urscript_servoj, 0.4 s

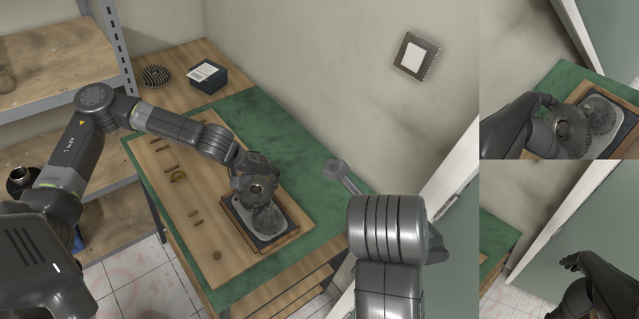R joints 118 24 -65 78 -110 103 -131, 580 -109 346, 0 0 -100, 100 0 0, 96, tips 15 -12 123, 21 106 124, 4 106 125, -13 107 122, -28 104 102. L joints 116 58 -103 110 73 -63 49, 544 238 116, -1 0 -100, -99 15 1, 89, tips 16 6 125, 24 -98 126, 6 -98 125, -10 -42 56, -22 -42 51. Torso joints 190. Base. Camera 259 -204 842, 30 58 -76, 89 -45 2
servoj([2.0524, 0.4102, -1.1416, 1.3688, -1.9225, 1.7931, -2.2858]) # right
rq_move(0) # right
set_thumb([0.015, -0.012, 0.123]) # right
set_index([0.021, 0.106, 0.124]) # right
set_middle([0.004, 0.106, 0.125]) # right
set_ring([-0.013, 0.107, 0.122]) # right
set_little([-0.028, 0.104, 0.102]) # right
servoj([2.0272, 1.0102, -1.7892, 1.9228, 1.2659, -1.1023, 0.8558]) # left
rq_move(18) # left
set_thumb([0.016, 0.006, 0.125]) # left
set_index([0.024, -0.098, 0.126]) # left
set_middle([0.006, -0.098, 0.125]) # left
set_ring([-0.010, -0.042, 0.056]) # left
set_little([-0.022, -0.042, 0.051]) # left
set_torso([0.190])
set_base([0.000, 0.000, 0.0000])

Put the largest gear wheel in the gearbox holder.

servoj([2.0521, 0.4111, -1.1415, 1.3700, -1.9224, 1.7931, -2.2855]) # right
servoj([1.9902, 1.0108, -1.7987, 1.9314, 1.2221, -1.0757, 0.8801]) # left
rq_move(57) # left
set_thumb([0.018, -0.027, 0.127]) # left
set_index([0.022, -0.079, 0.127]) # left
set_middle([0.006, -0.083, 0.125]) # left
set_ring([-0.010, -0.043, 0.056]) # left
set_little([-0.021, -0.041, 0.051]) # left
set_base([0.000, 0.000, -0.0001])
